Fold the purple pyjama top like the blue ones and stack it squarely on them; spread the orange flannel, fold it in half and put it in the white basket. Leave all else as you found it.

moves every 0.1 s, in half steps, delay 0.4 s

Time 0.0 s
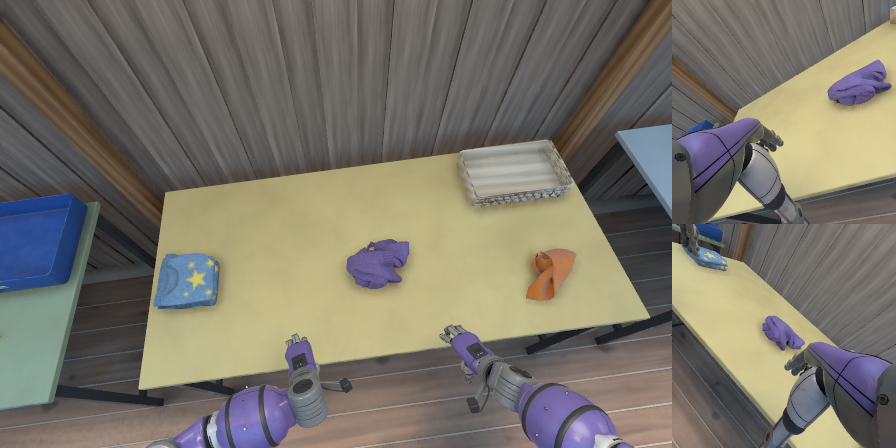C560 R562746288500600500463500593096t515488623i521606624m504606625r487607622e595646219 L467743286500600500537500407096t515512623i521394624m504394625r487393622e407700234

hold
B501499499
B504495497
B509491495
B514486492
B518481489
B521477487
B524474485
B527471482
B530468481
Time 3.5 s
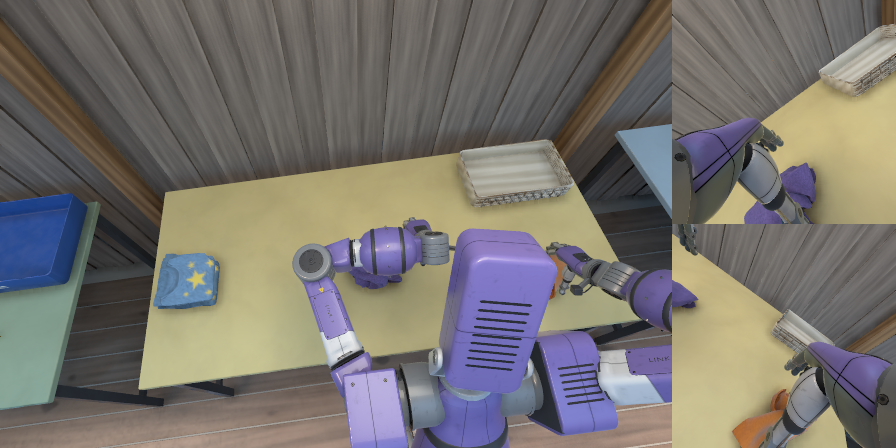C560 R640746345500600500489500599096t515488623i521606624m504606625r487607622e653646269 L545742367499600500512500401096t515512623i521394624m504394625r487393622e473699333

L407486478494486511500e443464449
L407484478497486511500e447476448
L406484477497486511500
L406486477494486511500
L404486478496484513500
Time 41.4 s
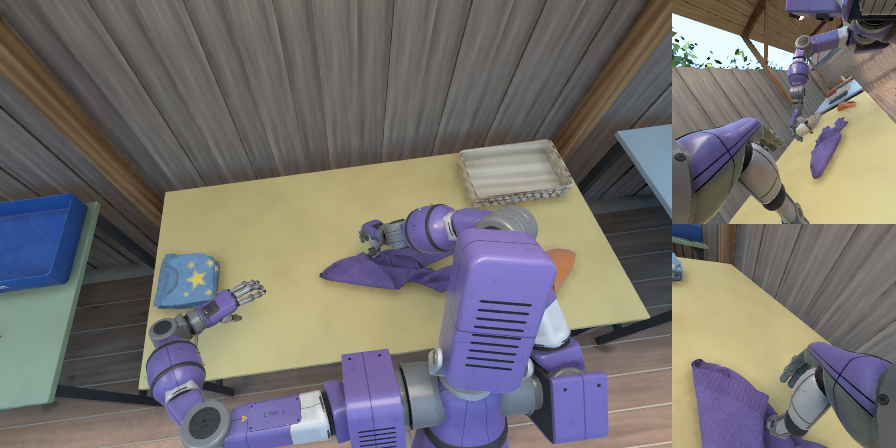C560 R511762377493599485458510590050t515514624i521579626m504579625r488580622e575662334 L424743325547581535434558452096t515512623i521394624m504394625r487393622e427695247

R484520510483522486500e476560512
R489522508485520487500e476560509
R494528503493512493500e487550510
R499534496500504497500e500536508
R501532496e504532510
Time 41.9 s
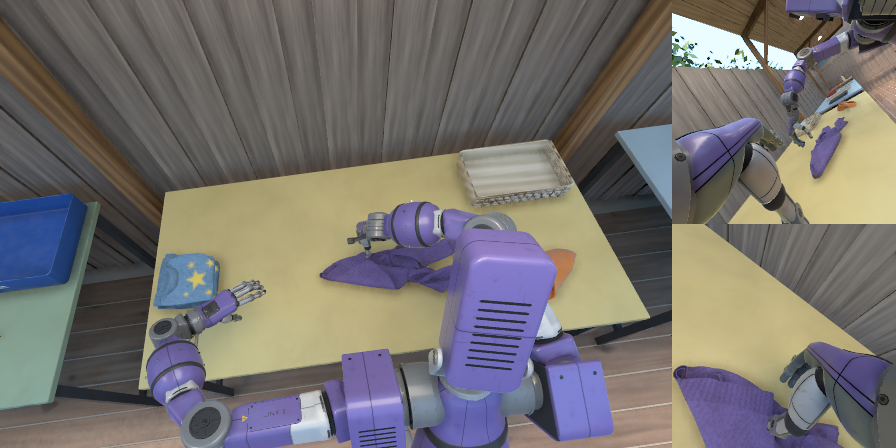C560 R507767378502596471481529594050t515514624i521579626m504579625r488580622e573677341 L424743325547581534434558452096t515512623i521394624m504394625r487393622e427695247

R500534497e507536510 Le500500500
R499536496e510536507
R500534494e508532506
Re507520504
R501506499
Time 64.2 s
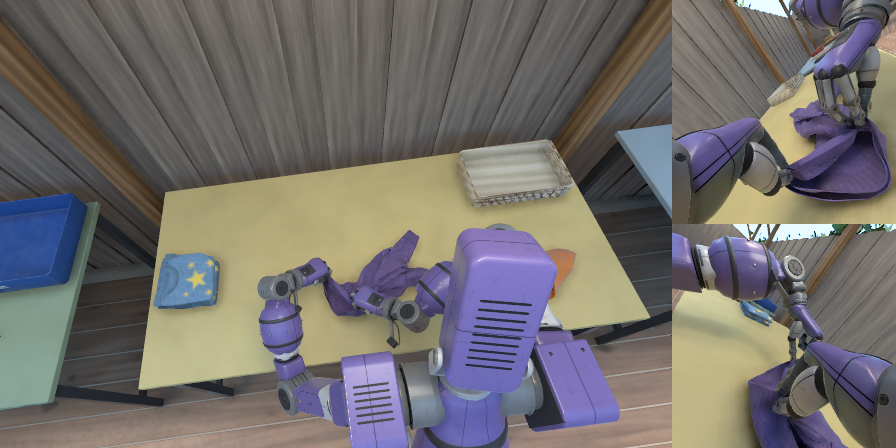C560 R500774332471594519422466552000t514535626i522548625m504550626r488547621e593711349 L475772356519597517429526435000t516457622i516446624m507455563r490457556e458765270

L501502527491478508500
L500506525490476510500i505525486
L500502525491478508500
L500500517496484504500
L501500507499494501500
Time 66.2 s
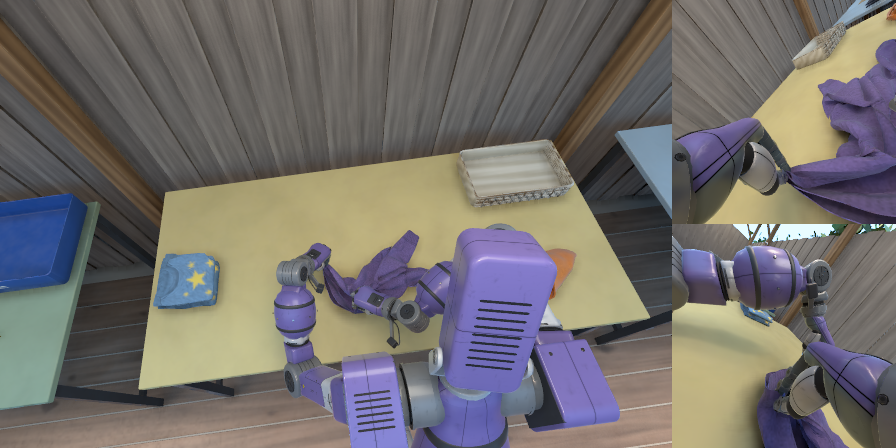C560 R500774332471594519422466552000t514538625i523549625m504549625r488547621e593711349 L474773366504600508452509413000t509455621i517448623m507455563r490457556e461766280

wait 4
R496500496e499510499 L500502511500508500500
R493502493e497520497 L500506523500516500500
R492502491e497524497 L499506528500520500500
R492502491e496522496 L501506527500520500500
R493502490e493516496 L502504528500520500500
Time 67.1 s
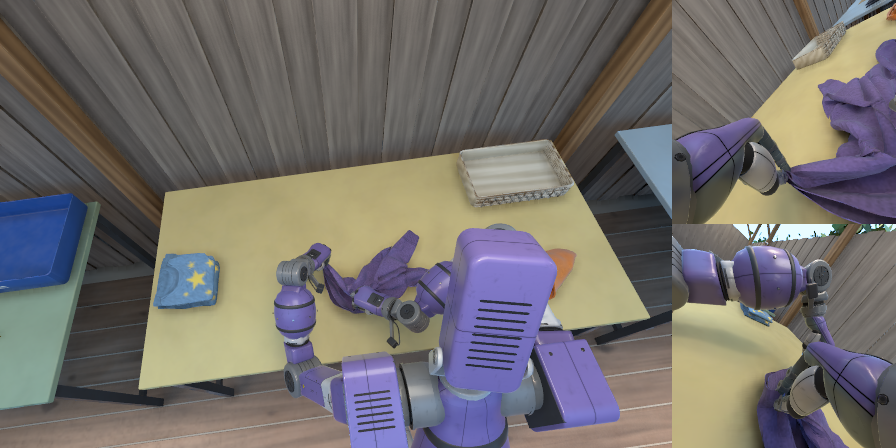C560 R500774332471594519422466552000t514538625i522549625m504549625r488547621e593711349 L474773366504600508452509413000t509455621i517448623m507455563r490457556e461766280

R492502491 L502506526500520500500
R492504491 L502516523500518500500
R493506493 L502524520500516500500
R493508493 L503528517500516500500
R493508493 L504530516503514500500
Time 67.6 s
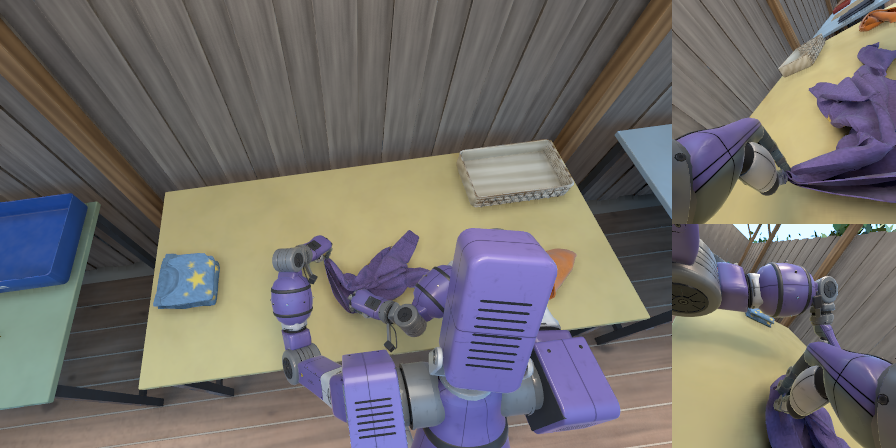C560 R498775329472594519422466552000t514538625i522549625m504549625r488547621e592716348 L474774374506600507437509423000t509455621i517448623m507455563r490457556e460762288

R495508491 L504530516501514501500
R495506491 L503528514500514500500
R496504496 L501516510500510500500
hold
hold
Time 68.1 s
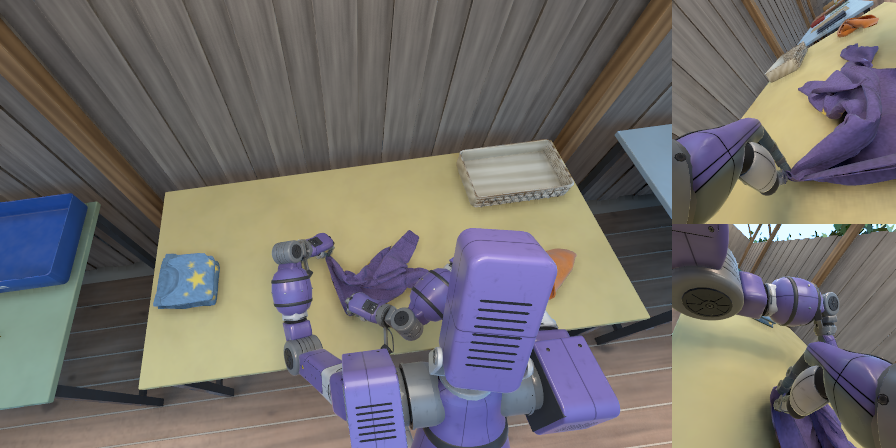C560 R496777327472594519422466552000t514538625i522549625m504549625r488547621e588719347 L475782379507600506425509435000t509455621i517448623m507455563r490457556e461760294

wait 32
L500502500
L500504500t509485493i503516492m500500502r500501502
Lt507508501i500495500m500500504r500502506
Lt506527504i498478502m499501510r500501507
Lt506530503i497473502m499500506r500500507
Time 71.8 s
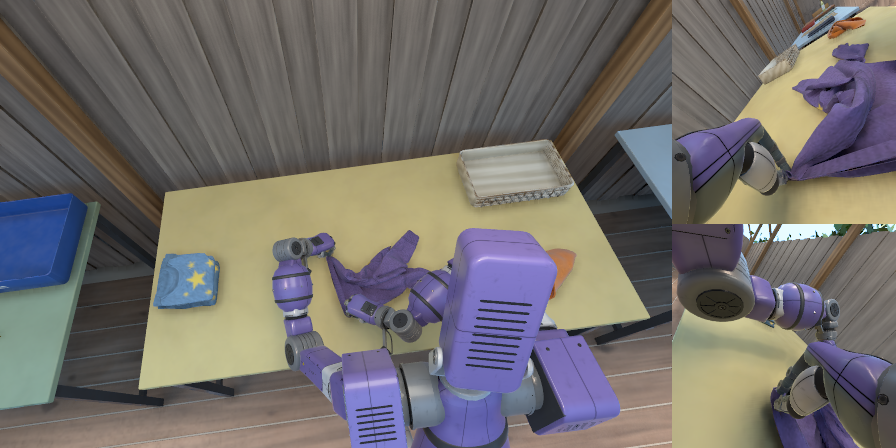C560 R495777327471594519422466552000t514538625i522549625m504549625r488547621e588719347 L476784380507600506422509438000t509455621i517448623m507455563r490457556e462759296

Lt503525501i498477501m500500504r500501505
Lt501510500i499491500m500500502
Lt500502500i500499500m500501504
hold
Lm500500502
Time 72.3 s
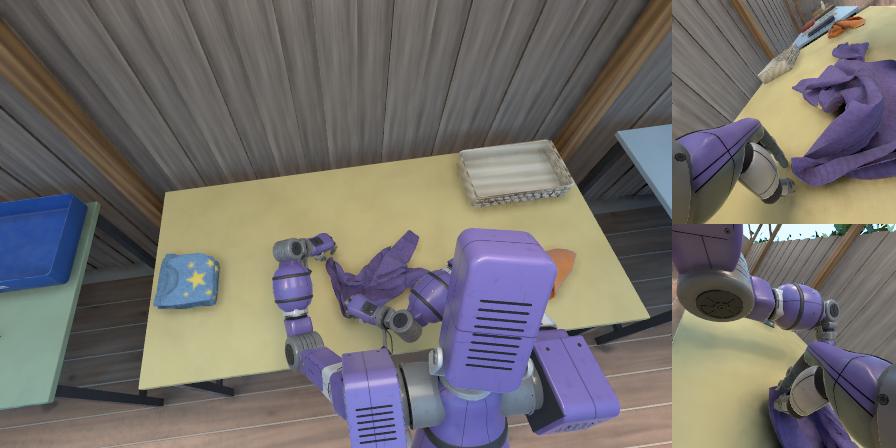C560 R495777327471594519422466552000t514538625i522549625m504549625r488547621e588719347 L476785380507600506422509438017t515475625i516430625m506456571r490458563e462759296

hold
Lt500499500
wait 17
L489488500504504493500
L479474501509508489500
L473468501510508487500
L473470498509510486500
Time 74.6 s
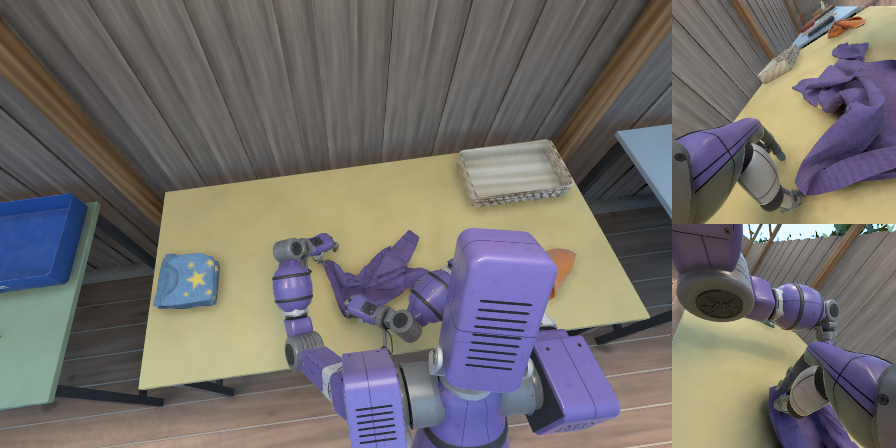C560 R495777327472594519422466552000t514538625i522549625m504549625r488547621e588719347 L476785380507600506422509438030t515484625i515422625m506456575r490460566e462759296

L473470495510514482500
L473472495512518480500
L473476495510520479500
L475476494510520479500
L475476494510520479500
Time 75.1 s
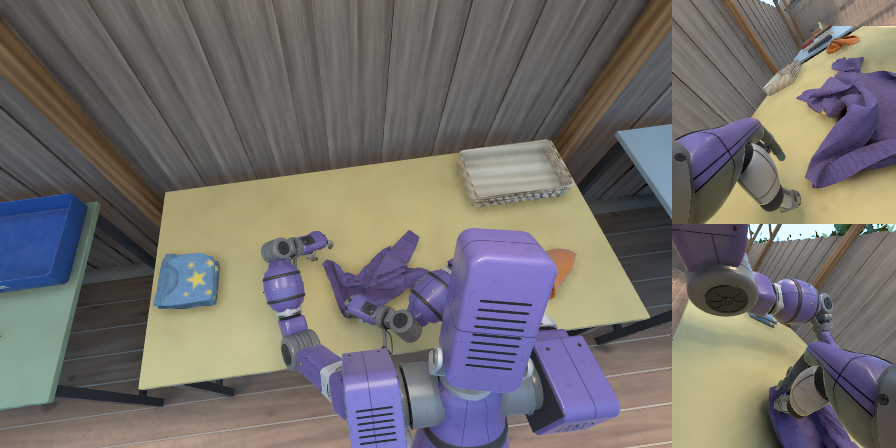C560 R495777327471594519422466552000t514538625i522549625m504549625r488547621e588719347 L471779380517598512420520444030t515484625i515422625m506456575r490460566e459756297

L476478495512518480500
L484484498507512487500
hold
hold
hold
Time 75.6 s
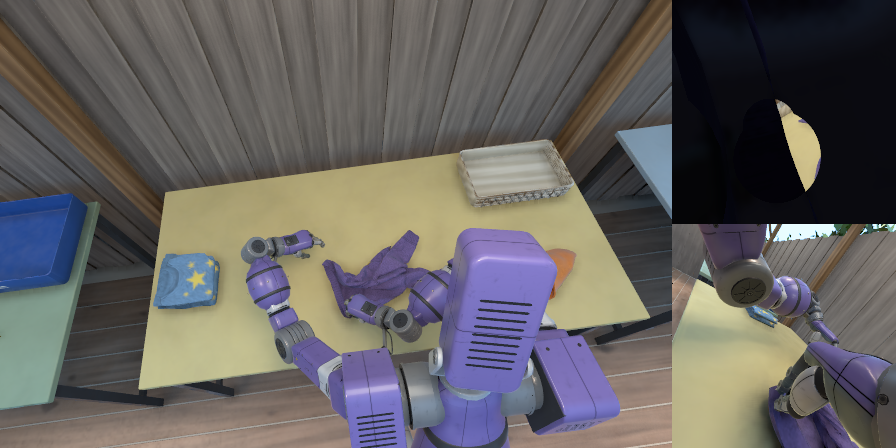C560 R495777327471594519422466552000t514538625i522549625m504549625r488547621e588719347 L465771379538591517417542462030t515484625i515422625m506456575r490460566e456750301

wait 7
Lt499504500i501495501m500500506r500501502
Lt499513501i502488501m499492527r500503517
Lt500523500i504478500m498465546r498483545
Lt500524498i505479498m498441542r497451553
Li502488498m499446523r497434537
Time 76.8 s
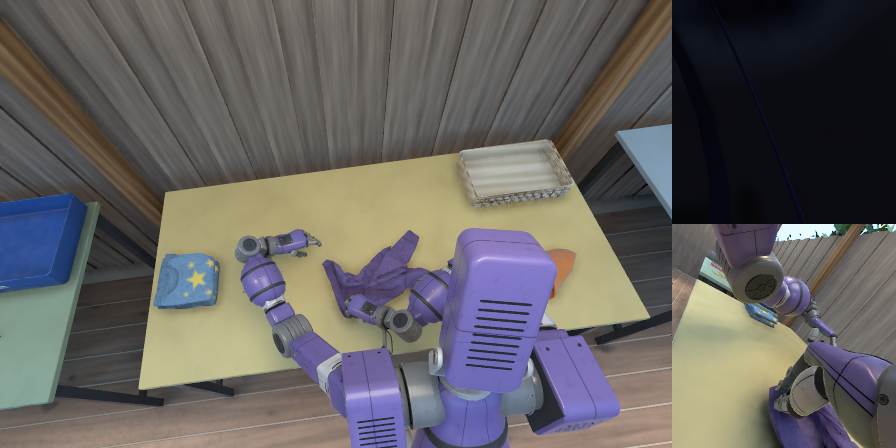C560 R495777327472594519422466552000t514538625i522549625m504549625r488547621e588719347 L463769379544588517418547468030t515484625i515422625m506456575r490460566e455747304

Li502493498r500454513
Lm500488500r501478500
Lr500490498
hold
hold
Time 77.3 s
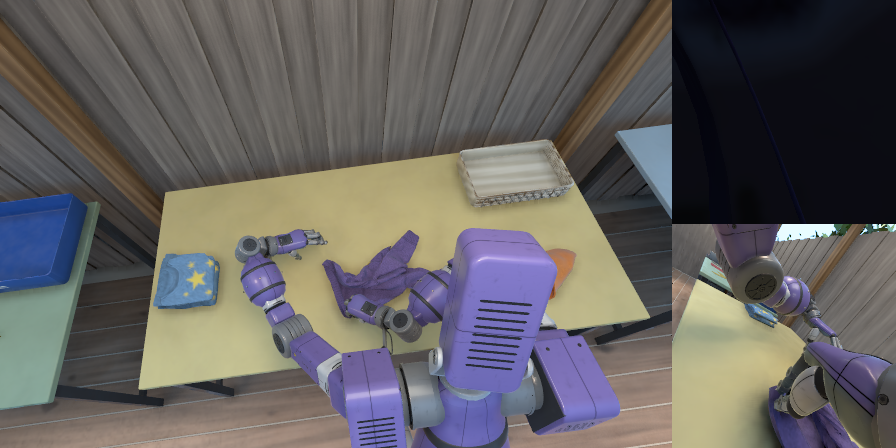C560 R495777327472594519422466552000t514538625i522549625m504549625r488547621e588719347 L463769379544588517418547468093t515510624i520398625m504405625r487420622e455747304

hold
hold
hold
hold
hold
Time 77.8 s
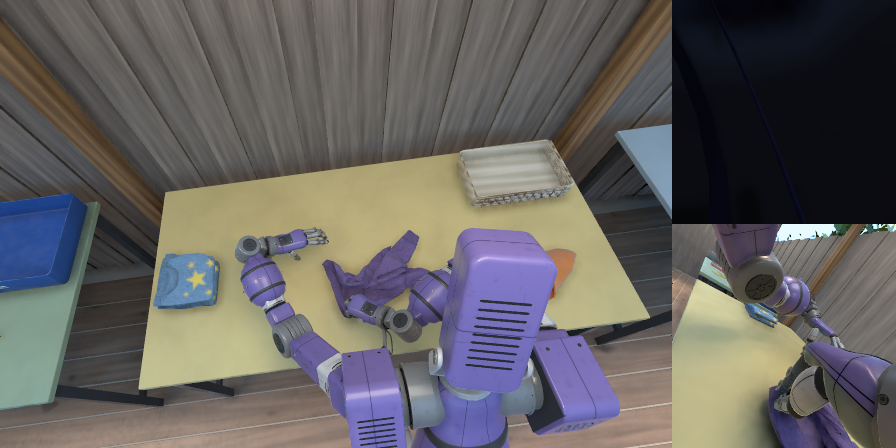C560 R495777327472594519422466552000t514538625i522549625m504549625r488547621e588719347 L463769379544588517418547468096t515512623i521394624m504394625r487393621e455747304

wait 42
L501498501
L504492504501502501500
L510486510504504504500
L515480516507506507500e497490508
L521474522508506506500e491482508
L524470522510508507500e490478510
L528466523510510510500e490474513
L535464525510512510500e488470514
L536464523510512510500e487468515
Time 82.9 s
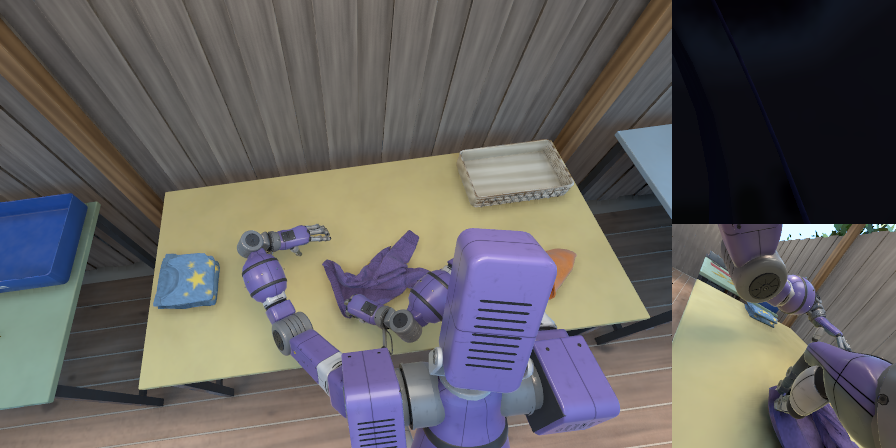C560 R495777327472594519422466552000t514538625i522549625m504550625r488547621e588719347 L466765382541589519415545473096t515512623i521394624m504394625r487393621e455745306

L539466521510514510500e487466512
L541470516508514511500e486462511
L541474514508512511500e484460510
L539482509505512511500e484460507
L537490504503512509500e483458505
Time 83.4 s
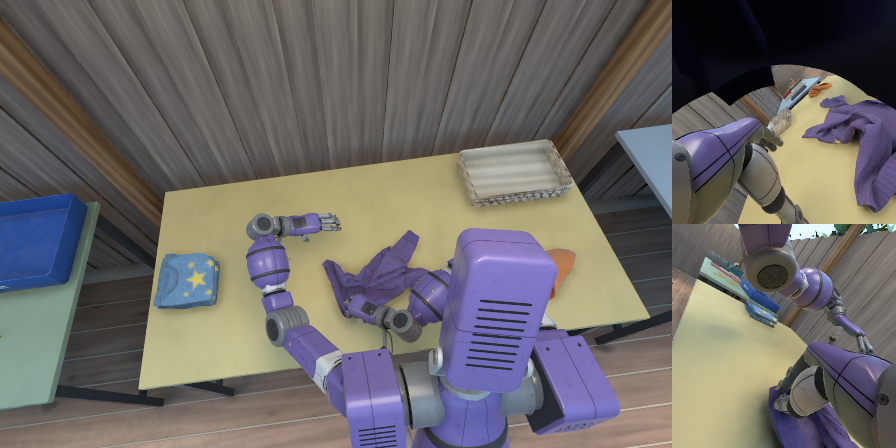C560 R495777327472594519422466552000t514538625i522549625m504550625r488547621e588719347 L474757388535591523409539485096t515512623i521394624m504394625r487393621e452738308

L533496499500510508500e483456503
L524502493498506507500e482458498
L519510490497504508500e482460495
L512518486496502507500e482462493
L503524483491500505500e483462491
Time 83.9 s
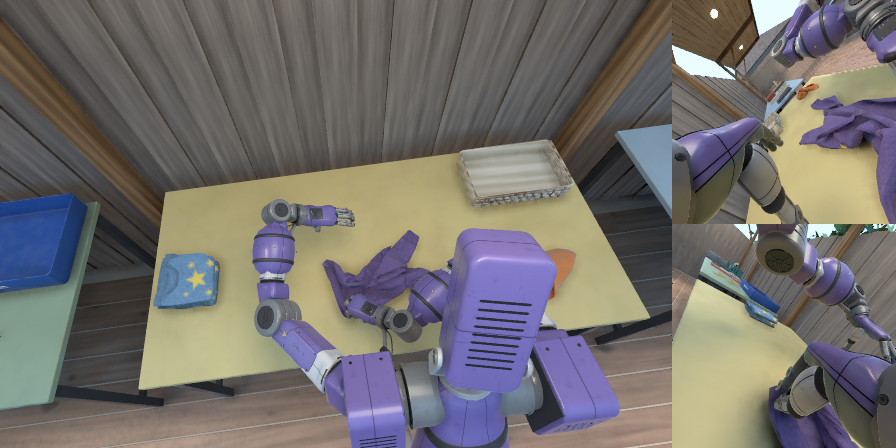C560 R495777327472594519422466552000t514538625i522549625m504550625r488547621e588719347 L484752391528593524404530498096t515512623i521394624m504394625r487393621e448727311

L495526480490498504500e483464488
L489530477490494504500e482466484
L482532476490492504500e482466481
L478532474489490503500e485472487
L476532475490490501500e486478486
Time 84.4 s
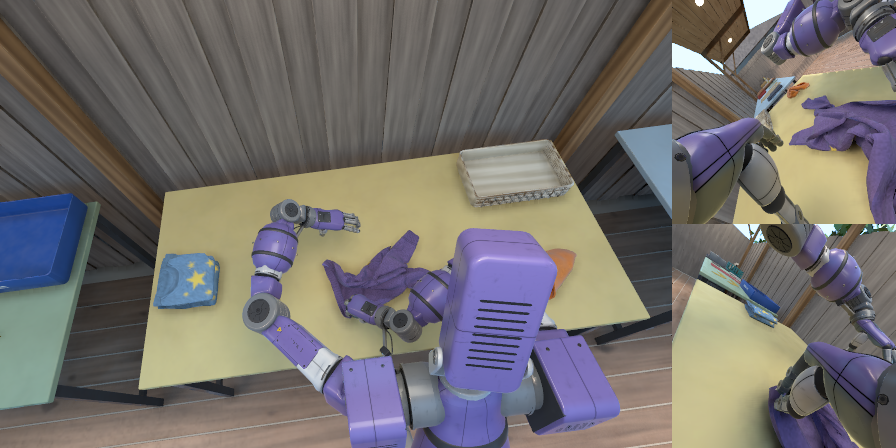C560 R495777327472594519422466552000t514538625i522549625m504550625r488547621e588719347 L487756387522596518403523499096t515512623i521394624m504394625r487393621e444717310

L475530474490488501500e486478486
L475528477490488501500e489480486
L476524478490488501500e490488487
L478522480492490500500e492490489
L481518483494492500500e493486490
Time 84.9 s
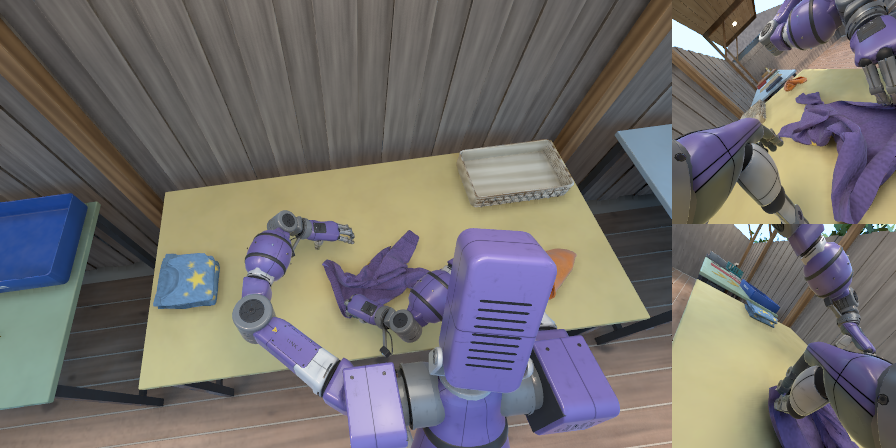C560 R495777327472594519422466552000t514538625i522549625m504550625r488547621e588719347 L482765380519598511403520489096t515512623i521394624m504394625r487393621e439709306

L485514487496492501500
L489508491
L493506496497498500500
hold
hold
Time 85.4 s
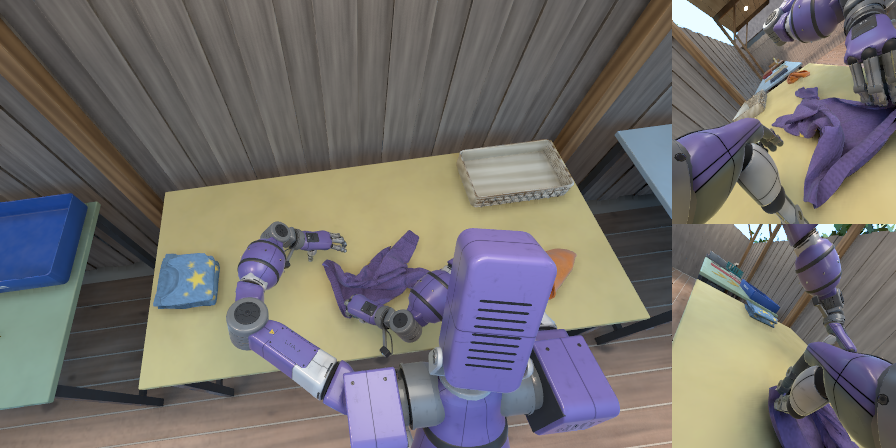C560 R495777327472594519422466552000t514539625i522549625m504550625r488547621e588719347 L476771375517598505404518478096t515512623i521394624m504394625r487393621e436704302

hold
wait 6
L501504499t500490502i500510502m500505500r500506500
L501510499t500485502i500515502m500511500r500512500
L500514500t500484501i500515501m500512500r500513500
L501514501t500489500i500511500m500512500r500513500
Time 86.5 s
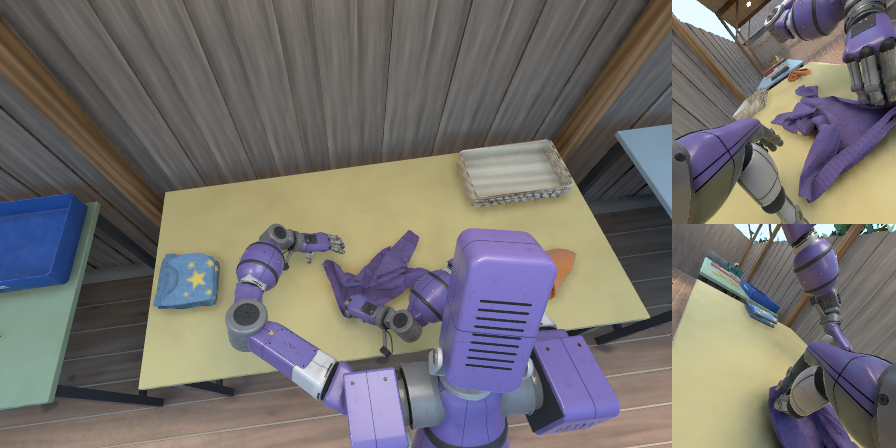C560 R495777327472594519422466552000t514539625i522549625m504550625r488547621e588719347 L475772374517598504405518476096t515512623i521394624m504394625r487393621e436704301

L503512500t500491500i500510500m500512500r500513500
L503512500t500495500i500504500m500511500r500506500
L500512500t500495500i500504500m500505500r500506500
L500514500t500500499i500499500m500500499
L503514500t500493500i500504500m500501500
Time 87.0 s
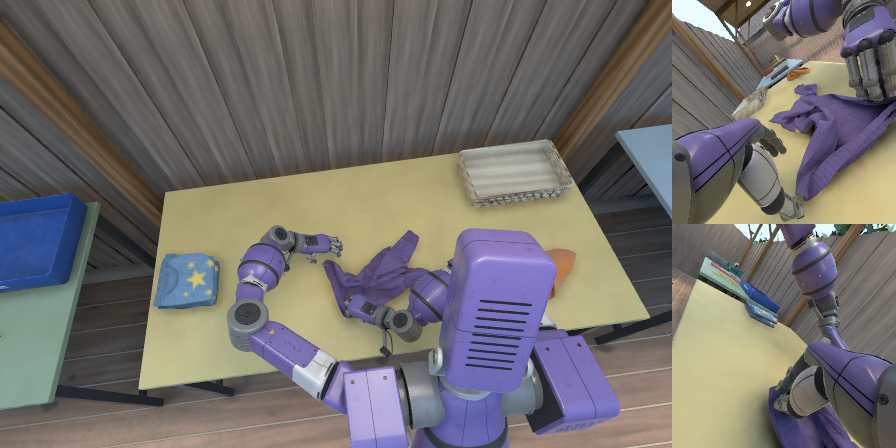C560 R495777327472594519422466552000t514539625i522549625m504550625r488547621e588719347 L475774374517598504405517476070t515494625i521412626m504408625r487409621e436705301

L503512500t500499500i500501500m500502500
L500512500t500495500i500503500
L500512500t500502500i500499500
L501512501m500501500
L501512501
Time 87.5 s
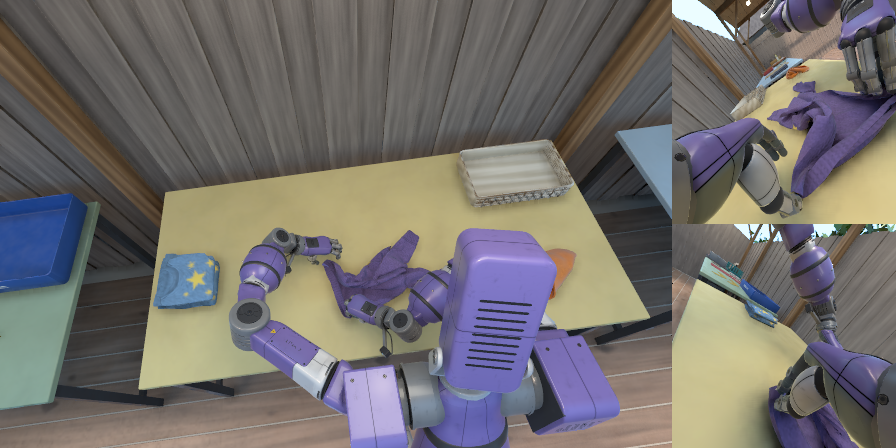C560 R495777327472594519422466552000t514539625i522549625m504550625r488547621e588719347 L475778374517598504405517476056t515488624i521418626m504415625r487417621e437707302

L501512499
L501512499
L500510500
L501508501
L501508501
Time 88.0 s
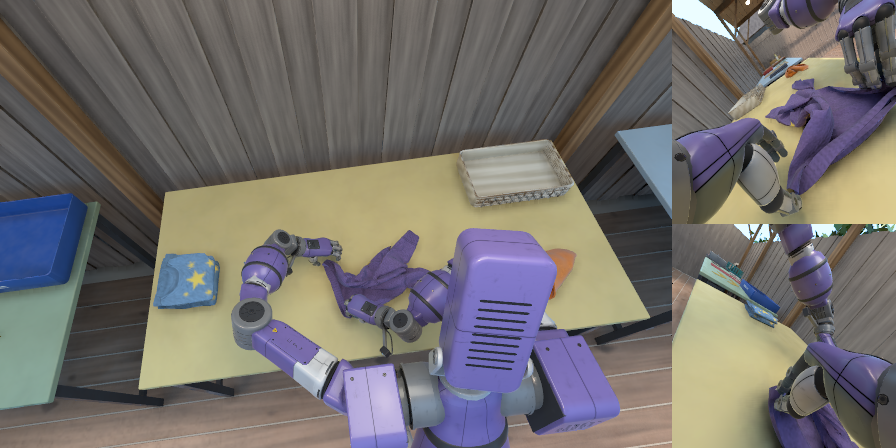C560 R495777327472594519422466552000t514539625i522549625m504550625r488547621e588719347 L476781374517598504405518476056t515488624i521418626m504417625r487417621e437709303

L500508500
L500506500
L500506500
hold
hold
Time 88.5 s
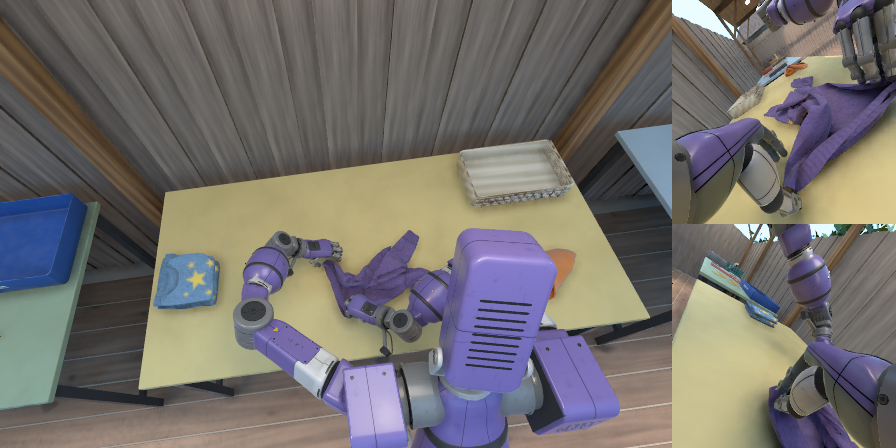C560 R495777327472594519422466552000t514539625i522549625m504550625r488547621e588719347 L476784374517598504405518476056t515488624i521417626m504418625r487417621e438710303

hold
L501504499
L501506499
L500508497
hold
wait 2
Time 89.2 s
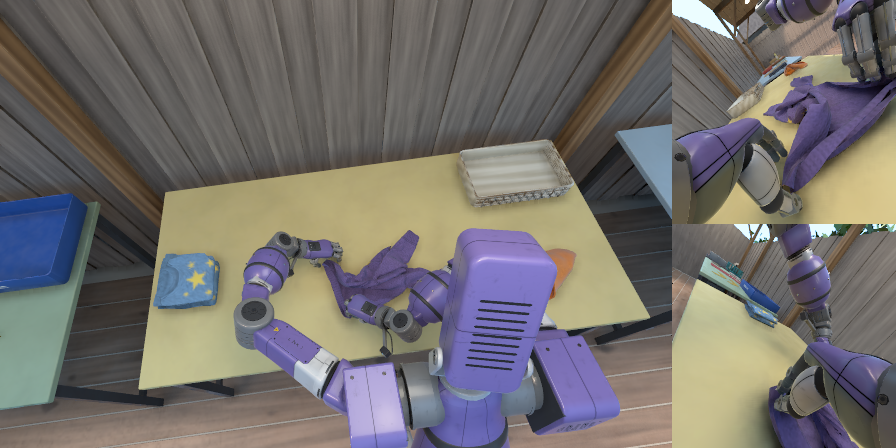C560 R495777327471594519422466552000t514539625i522549625m504550625r488547621e588719347 L476784374517599504405517476057t515489624i521417626m504418625r487417621e438711304

Lt500495500i500504500m500505500r500505500
L500510497
Li500504500m500505500r500505500
Lt500495500i500505500m500505500r500505500
Li500506500m500505500r500505500
Lt501495500i500506500m500505500r500505500
Li500507500m500505500r500505500
Lt501495500i500507500m500505500r500505500
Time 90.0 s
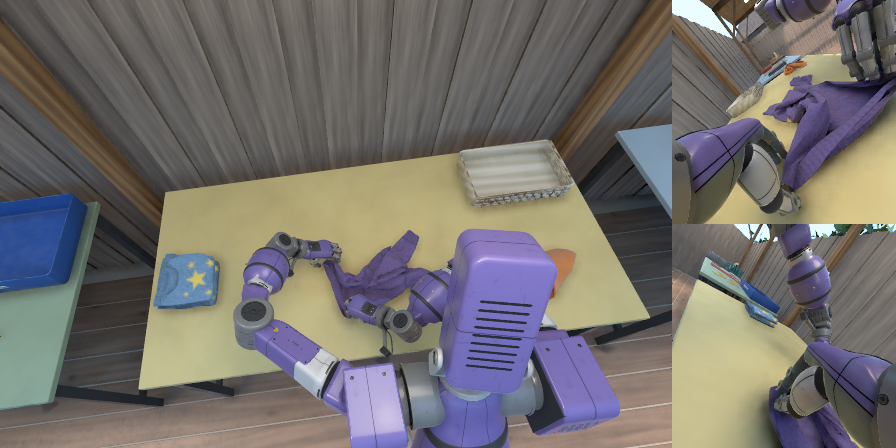C560 R495777327471594519422466552000t514539625i522549625m504550625r488547621e588719347 L476785374516599504404517476049t514487624i521422626m504423625r487423621e438710304

Lt501494500i500507500m500505500r500504500
R500500500 Lt500499500i500507500m500505500r500505500
Li500507500m500505500r500504500
Li500507500m500505500r500504500
Li500507499m500505500r500504500
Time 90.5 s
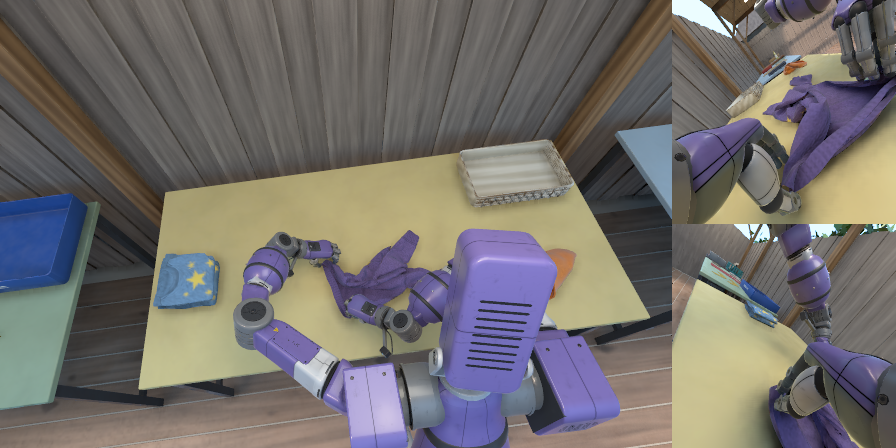C560 R495777327471594519422466552000t514539625i522549625m504550625r488547621e588719347 L476785374516599504404516476041t515487624i521432626m504431625r487430621e438710304

Li500507499m500505500r500504500
Li500506500m500505500r500504500
Li500505500m500505500r500505500
Li500505500m500505500
Li500506499m500505500r500505500
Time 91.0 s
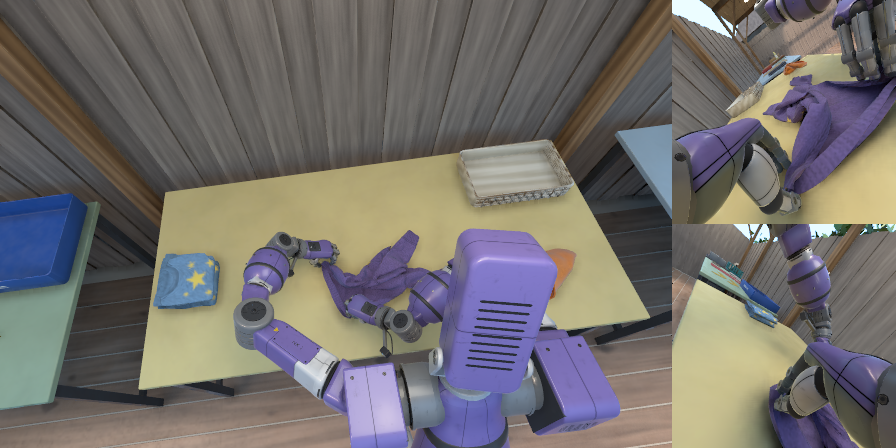C560 R495777327471594519422466552000t514539625i522549625m504550625r488547621e588719347 L476785374516599504404517476032t514487624i521442626m504438625r487437621e438710304

Li500505499m500505500r500505500
Li500504499m500506500r500505500
Lm500506499r500505500
Lt501493500i501500500m500503499r500505500
Lt501480498i499506497m500503498r500506500
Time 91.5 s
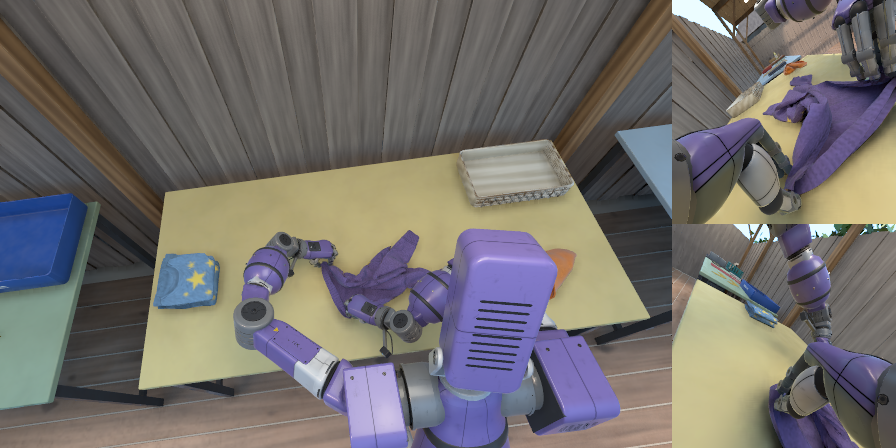C560 R495777327471594519422466552000t514539625i522549625m504550625r488547621e588719347 L476785374516599504404517476024t514487624i521450625m504446626r487443621e438710304

Lt503467493i498514493m500505496
Lt504460488i498517491m501509496
Lt504469488m501509496
Lt504471489
Lt504470489m500508497
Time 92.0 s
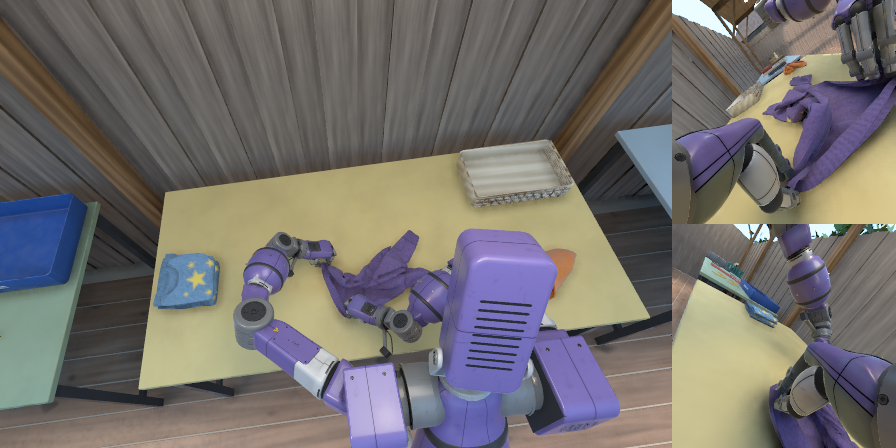C560 R495777327471594519422466552000t514539625i522549625m504550625r488547621e588719347 L476785373516599504404517476008t515478624i520457623m504452624r487451622e438710304

Lt504470488m501507497
Lt504469488
L500504500i498517491
hold
hold
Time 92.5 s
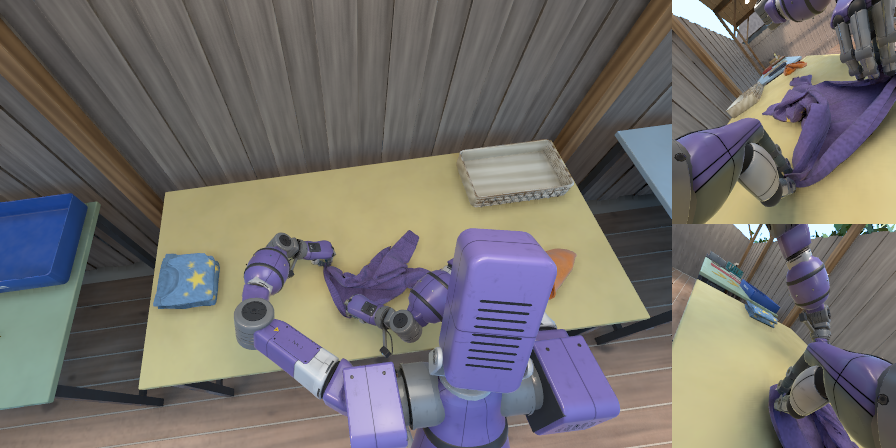C560 R495777327471594519422466552000t514539625i522549625m504550625r488547621e588719347 L476785373517598504405517476000t515470623i520455624m503457624r487453622e438711304

hold
hold
L501506499
hold
hold
L501506499500500500500t504470487
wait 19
L500506500
hold
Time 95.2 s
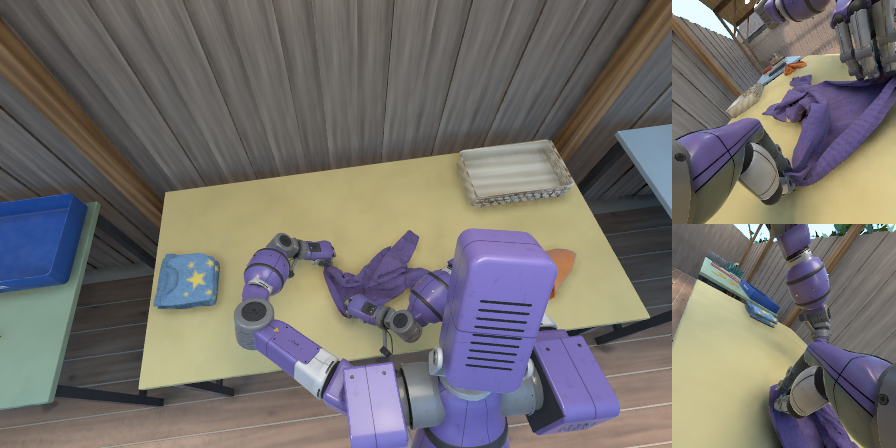C560 R495777327471594519422466552000t514539625i522549625m504550625r488547621e588719347 L476785373517598504405517476000t515468623i521454624m505456624r487453622e438711303

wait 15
R499492501e519534490 L500498500e501498499
R499478501e542572474 L500482500e500492494
R500462503503500500500e548582457 L500462503503500500500e500484489
R501450501e538568447 L500448503e499476487
R500448500e526546447 L499446501e502472490
R500454500e518528449 L500452500e503470492
R499460501e512512452 L501458501e506470494
R500462500e511508451 L500460500e507472496
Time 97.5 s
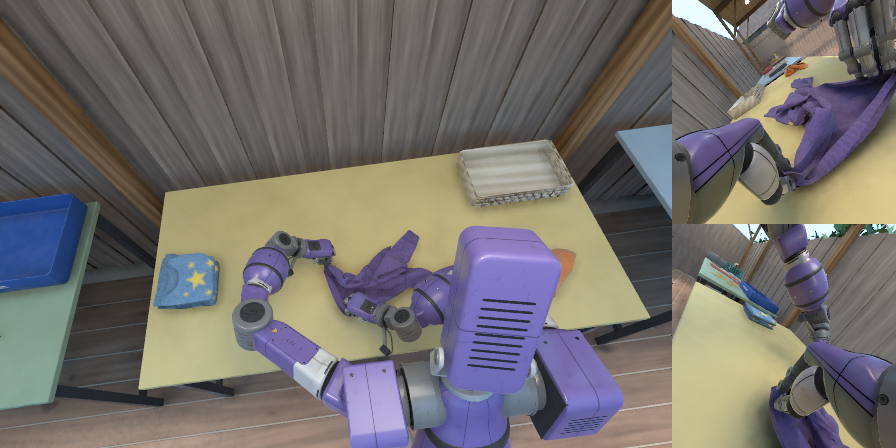C560 R495772327472594519422466552000t514539625i522549625m504550625r488547621e594731342 L476781374517598505405517476000t515468623i521454624m505456624r487453622e438709302

R500460500e508506445 L500460500e509472495
R501466499e507510435 L500468497e511476495
R500478497e506510428 L500482497e516482499
R500494497499500501500e503524434 L500496497497500500500e514496500
Re499524462 L500506497
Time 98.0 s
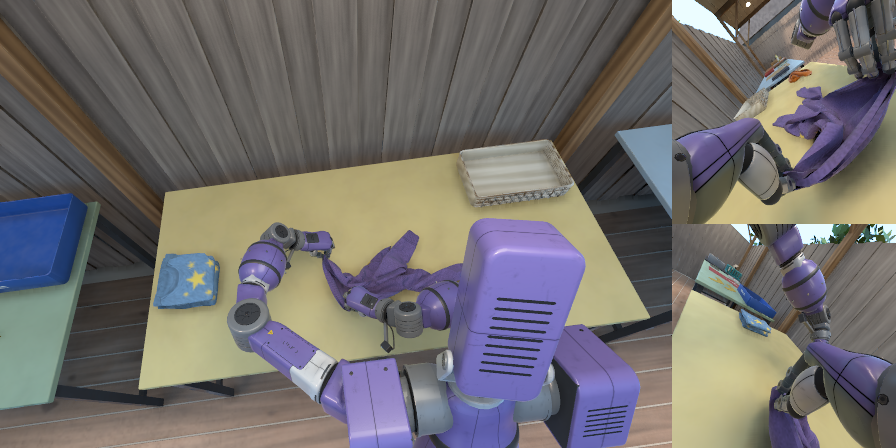C560 R495758327472594520422466552000t514539625i522549625m504550625r488547621e599738326 L476767374517598505405518476000t515468623i521454624m505456624r487453622e440700300

hold
L500494503
hold
hold
hold
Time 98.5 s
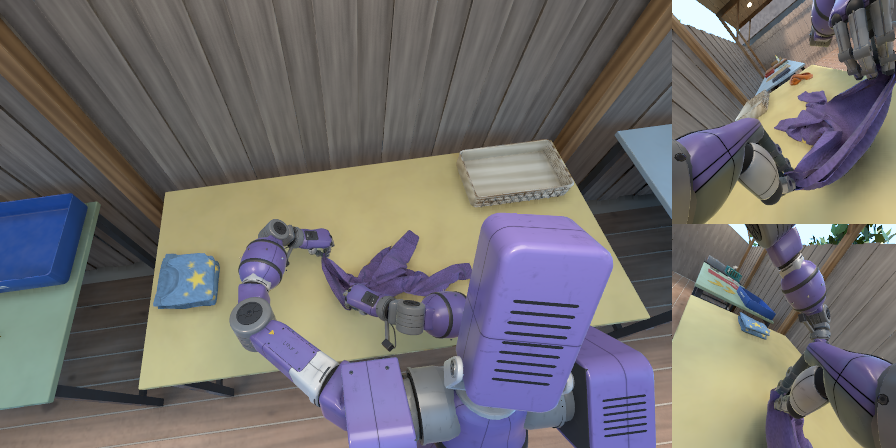C560 R495755327471594518422466552000t514539625i522549625m504550625r488547621e600742313 L476765373517599503405517476000t515468623i521454624m505456624r487453622e442698300

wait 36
Rt505534483i496478489
hold
hold
Rm501489494
hold
hold
hold
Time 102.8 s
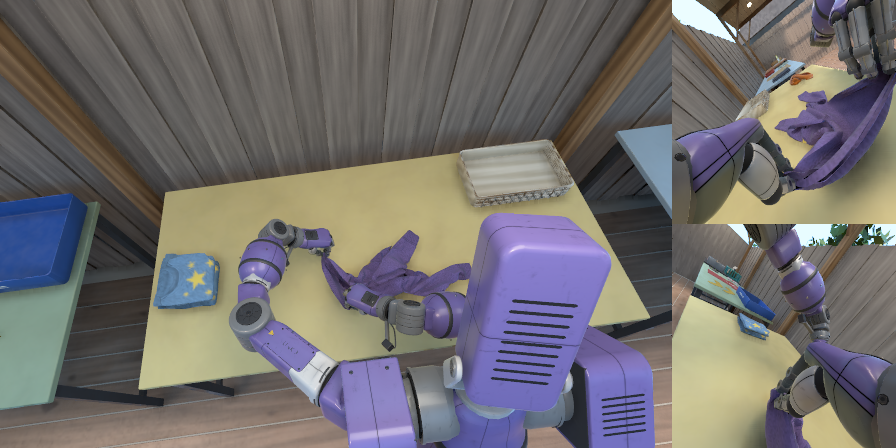C560 R495755327471594519422466552000t515540624i522550626m504550626r488547621e600742313 L476764373517599504405517476000t515468623i521454624m505456624r487453622e442698300

R517482509501500501500 L506476503503496494500
R535464519503500503500 L510452507504494490500
R542454523503500506500 L513442507504492487500
R541456522503500506500 L515446507504492487500
R539458521504500504500 L514446509504492487500
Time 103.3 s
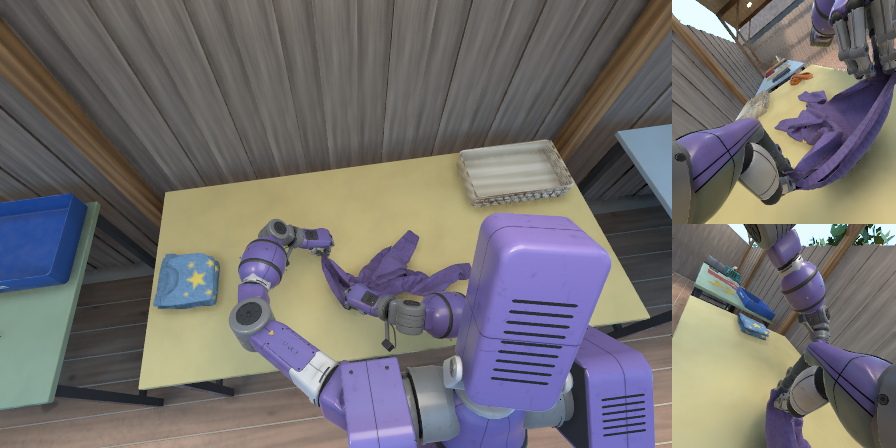C560 R495754327471594519422466552000t514540624i522550626m502549625r488547621e600742313 L476764373517598504405518475000t515468623i521454624m505456624r487453622e442698300

R539458523504500504500 L511446509504492487500
R541456525504500507500 L513444507506492486500
R541456522504500507500e544474514 L513444507506492486500
R541458522504500504500t505534483 L513446507504492487500
R542456523504502504500 L514444509504492487500
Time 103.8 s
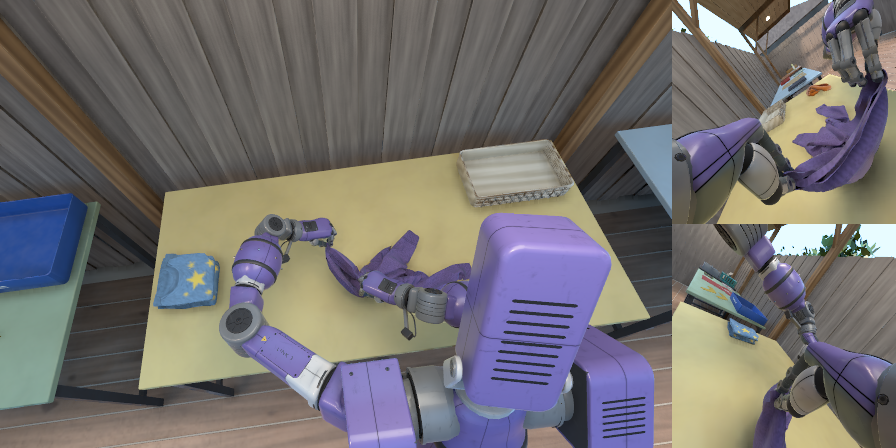C560 R506742333467592522423460551000t514540624i522550626m502549625r488547621e609738317 L480748376528596510409529470000t515468623i521454624m505456624r487453622e438695296

R541458522503500506500 L514444509504492487500
R539458521503500506500 L513446507504492487500
R539458523503500506500 L513446507504492487500m500501499
R538458525504500504500 L513446507504494487500
R536456529506504506500 L514450509507492487500
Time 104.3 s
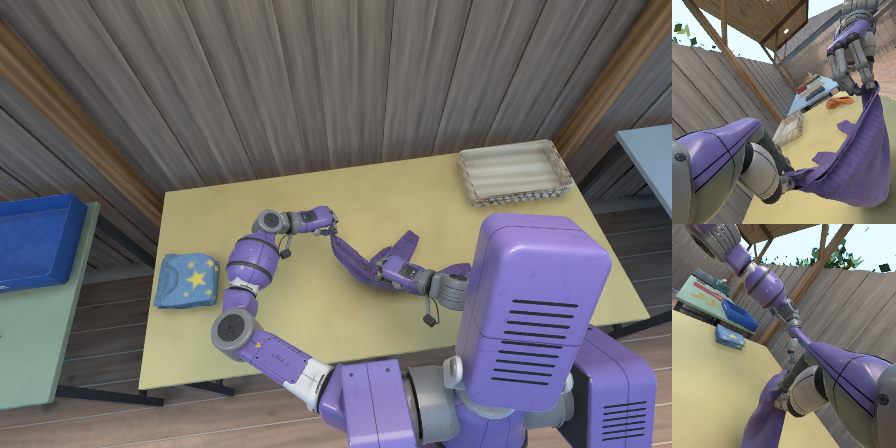C560 R517730339462589526426454549000t514540624i522550626m502549625r488547621e621732320 L484733378538591517416541464000t515466623i521453625m505462621r487453622e436692293

R533454535506506506500 L515452510509490489500
R530454537507506507500 L514456512507488490500
R529454539507508507500t506534482 L514454512507488490500
R529456539505508509500m503489494e528472503 L515456510507488490500
R530454537505506509500e528470503 L517454512507488490500
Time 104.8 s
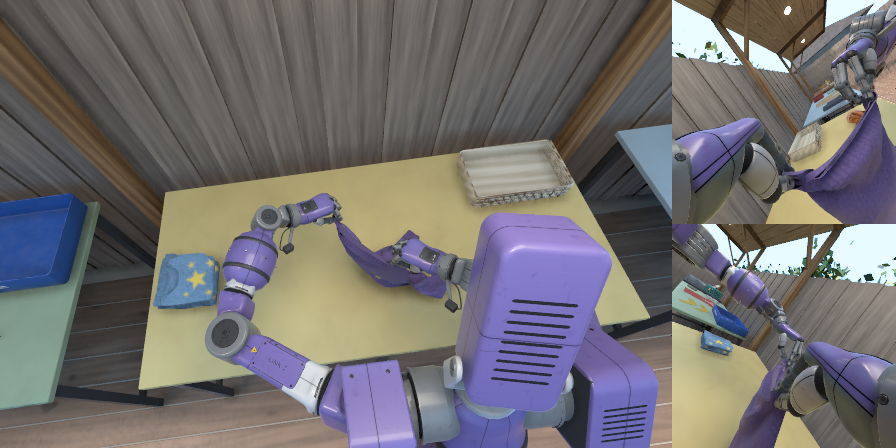C560 R527719346458586530429448549000t514541624i522550626m502550625r488547621e632724322 L488719381546585525424552461000t515466623i521453625m505462621r487453622e434689290

R530456537506506506500e525474500 L515454510509490492500
R530454537507508507500e521476499 L515454510509490492500
R529454536507508507500e520478498 L514454512507488490500
R529456536507506507500 L514458512507488490500
R529454539507506507500 L515454510509488492500
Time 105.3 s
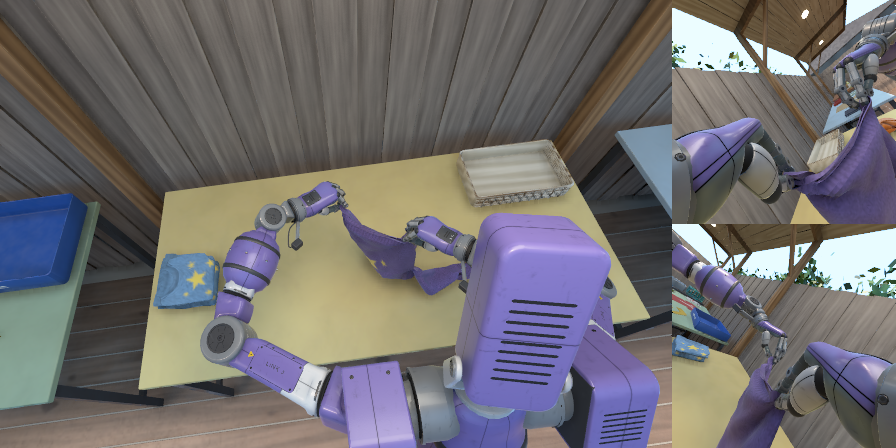C560 R535706357454581537436441550000t514541624i522550626m502550625r488547621e639717322 L493706384550579536434561457000t514465623i521452625m505461621r487453622e433687288

R529456539507508507500 L515456510507488490500
R530454537507508507500 L517454512507488490500
R529456536507508507500 L517456512507490490500
R530456537505508509500 L517454512509490492500
R530454537505506509500 L515456510509488492500
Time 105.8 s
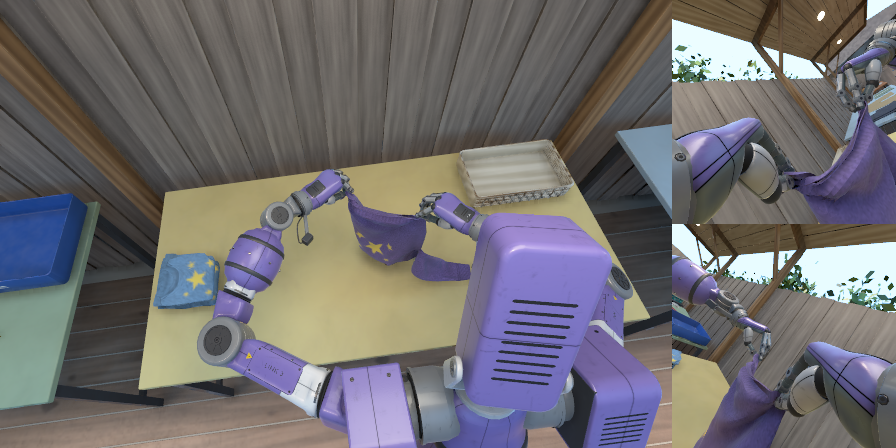C560 R543693367452575545443434550000t514541624i522550626m502550625r488547621e645711322 L497693387552572547444569455000t514465622i521452625m505461621r487453622e433685287

R529454539507506507500 L515456510507488490500
R528456537506508506500 L515456510507488490500
R529456536507508507500 L515456510509488492500
R528456537507508507500 L515456513509488492500
R522456543508508506500 L514456520507486493500
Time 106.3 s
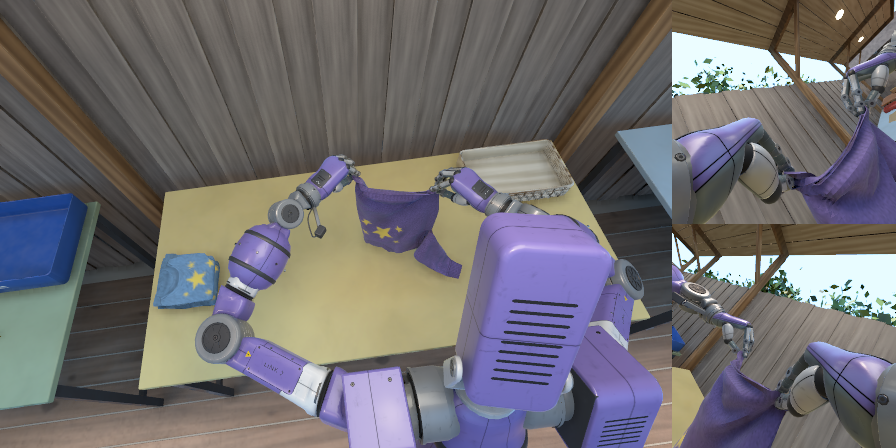C560 R551681377450569552452428549000t514541624i522550626m502550626r488547621e648706322 L501681391552564557455577455000t514465622i521452625m505461621r487453622e433681288

R510456545508508506500 L509458524506486494500
R505458548508510506500 L505458528506484497500
R505460548508512506500 L504458530506484497500
R506458547508510506500 L504456530506482497500
R506458547508510506500 L504458530506482497500
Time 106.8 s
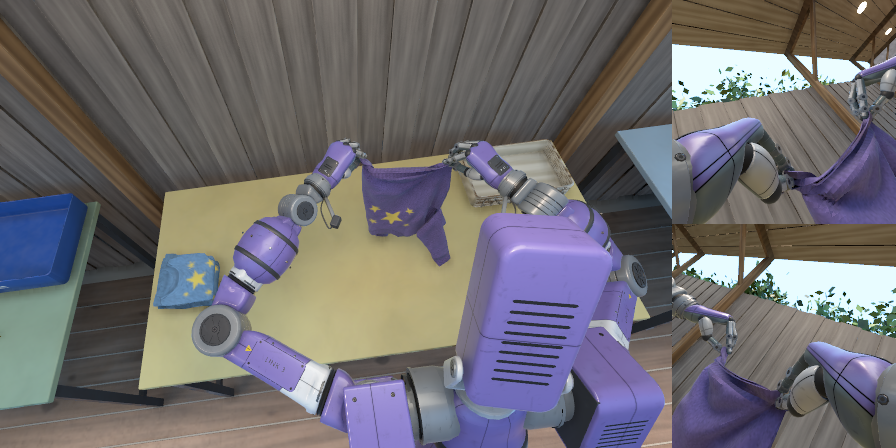C560 R558667390450562561460421547000t514541624i522550626m502550626r488547621e647702324 L505668396549555568468583455000t514465622i521452625m505461621r487453622e435669291

R505458548510510507500 L505456528507482499500
R505458548510512507500 L506458530507482499500e529456516
R505458548508512506500e476482521 L505458531506482497500e528466518
R505458548510510504500 L506458530506482497500e529470519
R505458545510510504500 L508456528506484497500e529472519
